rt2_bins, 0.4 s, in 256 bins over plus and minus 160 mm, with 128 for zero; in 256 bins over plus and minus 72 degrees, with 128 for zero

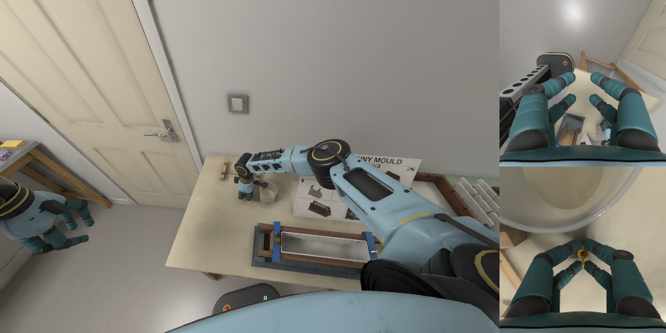R 519 -96 883, 0 0 -100, -89 45 0, 0, tips 19 -7 131, 19 8 131, -19 8 131, -19 -7 131. L 349 346 1177, 0 0 -100, 100 0 0, 20, tips 19 18 131, 19 -18 131, -19 -18 131, -19 18 131. Base. Head -13 50. Camera 129 -16 1573, 62 -15 -77, -23 -97 0

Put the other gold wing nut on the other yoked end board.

0 129 128 159 128 128 128 255 128 128 128 128 128 128 128 128 128 128 128 128 128 128 128 128 128 128 210 128 128 128 128 128 128 128 128 128 128 128 128 128 128 128 128 128
